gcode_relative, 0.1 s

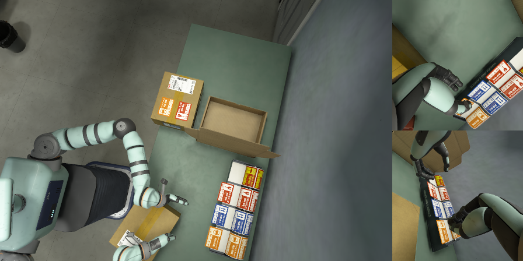R 619 -56 203, 45 3 -89, 73 56 39, 0, tips 11 36 103, 19 41 105, 3 41 105. L 652 90 200, 97 -13 -21, 21 -3 98, 30, tips 12 -18 104, 17 -60 105, 4 -61 105. Base. Camera 688 196 1270, -4 20 -98, 99 17 -1

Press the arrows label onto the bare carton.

T2 G91 G1 X0.0 Y0.0 Z0.0 A0.0 B0.0 C0.0 S30.3
M100 (base) 23.7 -9.0 0.1
